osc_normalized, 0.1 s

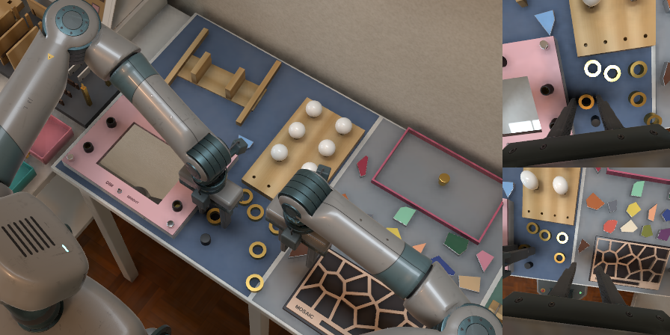R 440 -226 893, 0 0 -100, -7 -100 0, 48. L 458 -13 800, 0 1 -100, -7 -100 -1, 48. Base. Camera -43 -431 2226, 40 25 -88, 51 -86 -2

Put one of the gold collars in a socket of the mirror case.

[0.000, 0.000, 0.000, 0.000, 0.000, 0.000, 0.25, 0.000, 0.000, 0.000, 0.000, 0.000, 0.000, 0.25, 0.000, 0.000, 0.000]
